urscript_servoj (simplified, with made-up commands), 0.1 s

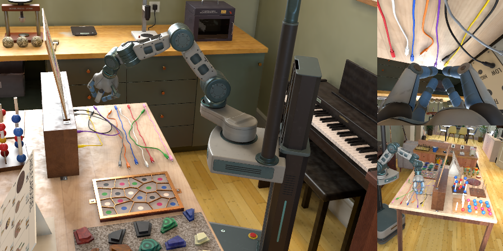R joints 39 -61 30 90 37 38 -11, 695 -90 101, 40 -36 -85, 92 13 38, 23, tips 0 -21 158, 21 0 157, 0 21 158, -21 0 158. Torso joints 554. Base. Camera 37 1670 925, 12 -88 -45, -98 -17 7
servoj([0.6887, -1.0592, 0.5216, 1.5663, 0.6480, 0.6652, -0.1903])
rq_move(219)
set_thumb([0.000, -0.021, 0.158])
set_index([0.021, 0.000, 0.157])
set_middle([0.000, 0.021, 0.158])
set_ring([-0.021, 0.000, 0.158])
set_torso([0.554])
set_base([0.000, 0.000, 0.0000])

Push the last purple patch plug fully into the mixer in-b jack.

servoj([0.6112, -0.9067, 0.6375, 1.4015, 0.7050, 0.7505, -0.1676])
set_thumb([0.000, -0.021, 0.157])
set_middle([0.000, 0.020, 0.158])
set_base([0.000, 0.000, -0.0001])
